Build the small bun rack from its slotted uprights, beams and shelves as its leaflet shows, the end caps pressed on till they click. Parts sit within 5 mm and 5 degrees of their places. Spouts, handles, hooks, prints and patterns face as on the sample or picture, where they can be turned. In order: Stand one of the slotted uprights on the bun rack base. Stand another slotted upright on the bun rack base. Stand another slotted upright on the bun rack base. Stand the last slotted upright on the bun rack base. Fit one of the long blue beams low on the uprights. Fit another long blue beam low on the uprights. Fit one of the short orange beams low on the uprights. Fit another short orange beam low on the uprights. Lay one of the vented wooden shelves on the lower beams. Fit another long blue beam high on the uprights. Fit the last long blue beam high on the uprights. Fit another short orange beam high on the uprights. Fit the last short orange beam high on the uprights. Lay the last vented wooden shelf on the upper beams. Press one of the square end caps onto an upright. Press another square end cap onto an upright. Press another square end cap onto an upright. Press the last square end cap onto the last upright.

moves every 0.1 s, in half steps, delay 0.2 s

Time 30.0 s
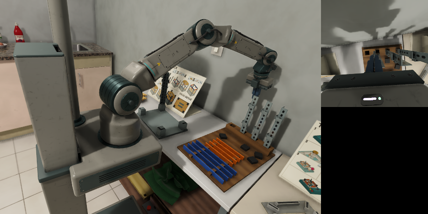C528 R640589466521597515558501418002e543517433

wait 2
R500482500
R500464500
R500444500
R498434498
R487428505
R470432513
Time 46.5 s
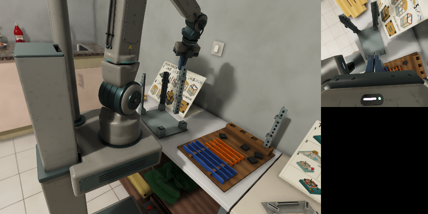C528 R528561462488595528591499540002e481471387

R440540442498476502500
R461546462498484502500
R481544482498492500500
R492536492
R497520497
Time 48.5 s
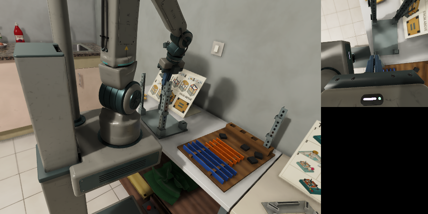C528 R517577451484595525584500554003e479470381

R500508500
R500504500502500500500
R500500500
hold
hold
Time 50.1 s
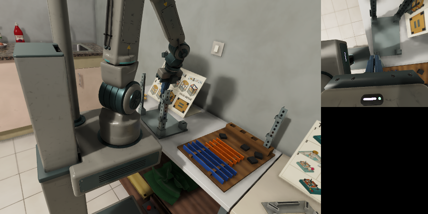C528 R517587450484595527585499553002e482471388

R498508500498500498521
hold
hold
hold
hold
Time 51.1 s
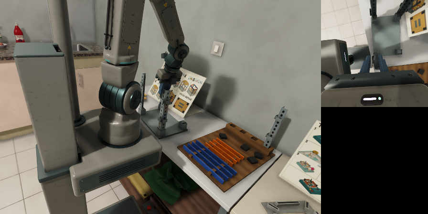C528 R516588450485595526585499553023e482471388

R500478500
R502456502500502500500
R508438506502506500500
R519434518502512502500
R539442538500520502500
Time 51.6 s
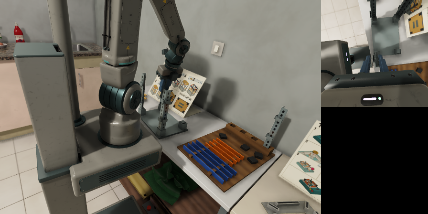C528 R517580451485595526586499552023e479470383

R560456558500524502500
R580474570502528500500
R589488574502530500500
R594496569502530502500
R599502564502530502500
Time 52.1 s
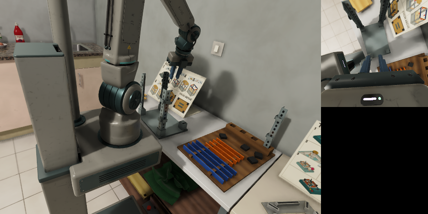C528 R533570465490595530595500532023e485471392

R606504552504530499500
R608504543504530499500
R613502528504530499500
R616500515502528500500e547526553
R616496496502530500500
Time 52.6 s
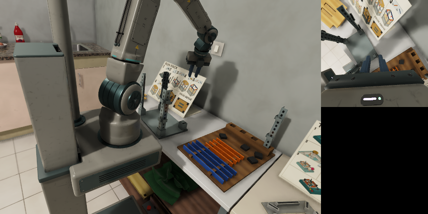C528 R563571479499594534600500503023e498476410

R614492480503530497500
R611488466503530497500
R609484455504530499500
R603482450502530500500
R602482444502528500500
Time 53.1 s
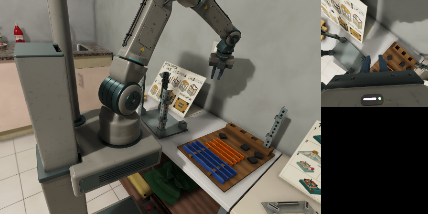C528 R589569473507593535598500480023e510482417

R600482442502528498500
R601484440502530498500
R599486440502530498500e548530505
R601488440504530499500e553534506
R602490442504530499500
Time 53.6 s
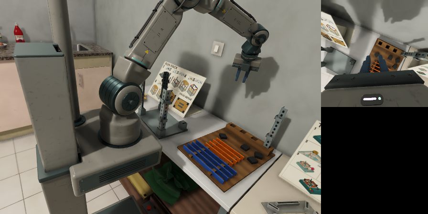C528 R618564457518593533588500453023e522489418

R604494443502530498500
R604502445502530498500
R606508451502530498500
R607520455502530498500
R602532462502528498500
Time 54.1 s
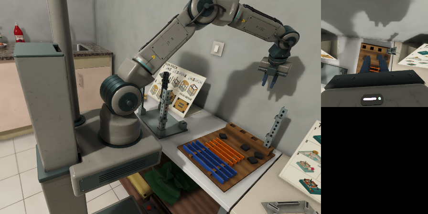C528 R645564443526592528572500431023e540501418

R582546473502524498500
R558550483501520496500
R529544491501514496500
R510534498502508498500
R502520502500504500500
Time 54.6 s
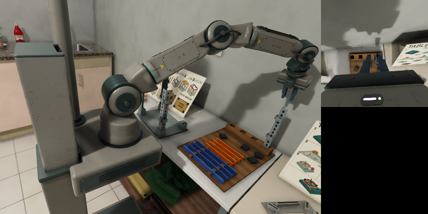C528 R661575437532592524560500420023e554517416

R500508500500502500500
R500500500
hold
hold
hold
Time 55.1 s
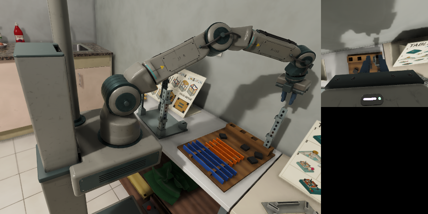C528 R661577437533591524558500418023e554518416

R500512500
R500526500
R500536502
R500536502
R500532500
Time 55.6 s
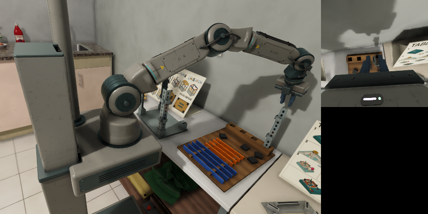C528 R661583438533591524558500418023e554519417

R500526498
R500520498
R500514500
R500508500
hold
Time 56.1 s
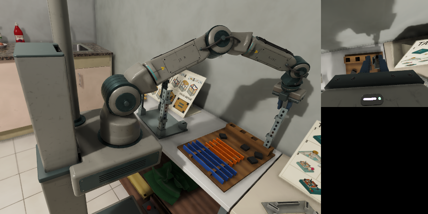C528 R661589438533591524558500418023e555520417

hold
R498500500500500500476
hold
hold
hold
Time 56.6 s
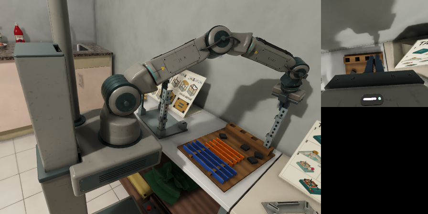C528 R661589438533591524558500418002e555520417

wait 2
R500482500e499500504
R500462500
R500440500
R500430500500498500500
R492432502502484500500
R481442504502468500500
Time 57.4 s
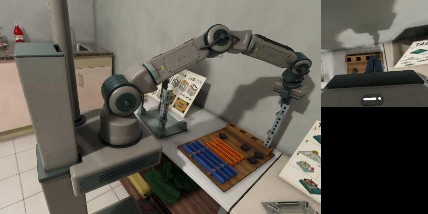C528 R661581438533591524558500419002e554519417

R469450507500460500500
R461452509500460500500
R454458515500460500500
R450462514500458500500
R447468512500458500500
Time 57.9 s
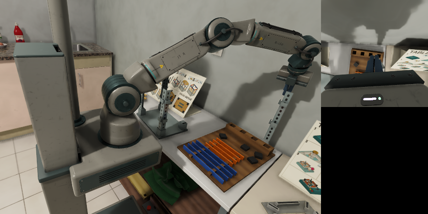C528 R653565440524591534581500442002e551511412

R445472512500460500500
R444472515500460500500
R444474515498460500500e480476501
R444478515498458502500e480480503
R442480515500458502500e480478501
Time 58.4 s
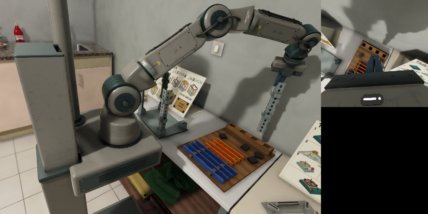C528 R640558443512591540596500471002e545503410

R440480516500460500500e477476497
R440482514500460500500e477478497
R440484516500460500500
R440488516500460502500
R440488514498460500500
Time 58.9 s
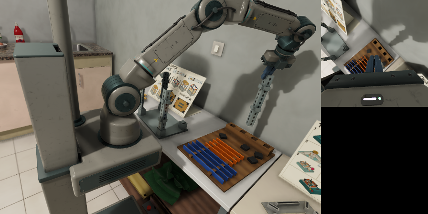C528 R625554447497591541600500508002e539497409

R440488514500460500500
R440490516500458500500
R440492516500458500500
R440494516498460500500
R440494516500460500500
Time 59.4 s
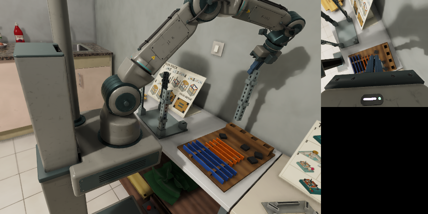C528 R608551451481591536589500546002e533492409

R440496514500460502500
R442498515500460502500
R442500515500460500500
R442500515500458500500
R442500513500458500500
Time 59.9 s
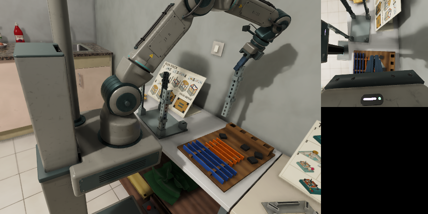C528 R594550454470591528569500572002e527488410

R442504515500460500500
R442506515500460500500
R442506515500460500500
R444510515500460500500e476492514
R446512514500460500500
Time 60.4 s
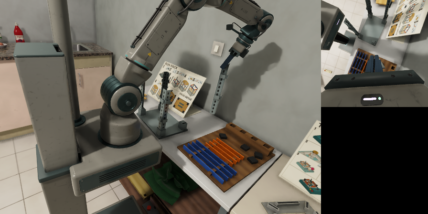C528 R579551458462591516538500592002e521485411

R446514514498460500500
R448516514500460500500
R450520514500460500500
R450522515500458500500
R452526515500458500500
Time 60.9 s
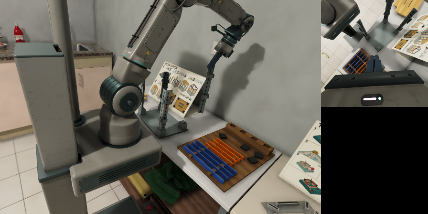C528 R565555462460591501503500600002e516483414

R456532512500460500500
R461538509500460500500
R467542510500460500500
R477544507500464500500
R484542504500468500500
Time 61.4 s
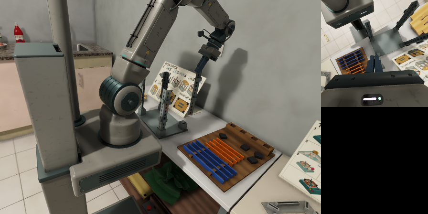C528 R553564465462591486467500594002e513483417

R492534500500476500500
R498526500500484500500
R502516500500492500500
hold
hold
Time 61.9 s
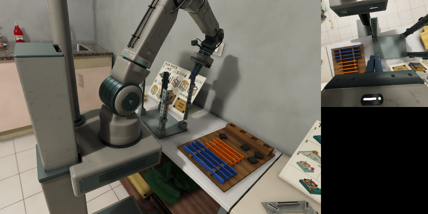C528 R551573466466592478446500584002e514485419

hold
hold
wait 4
R498506500
R496512499
R496516499
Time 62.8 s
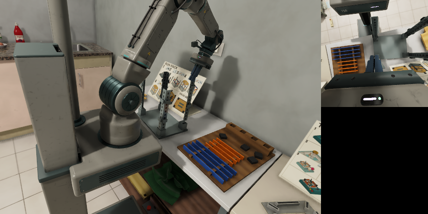C528 R551574466466592478446500584002e514485419

R498516500
R500516500
R500514500
R498512500
R500508500
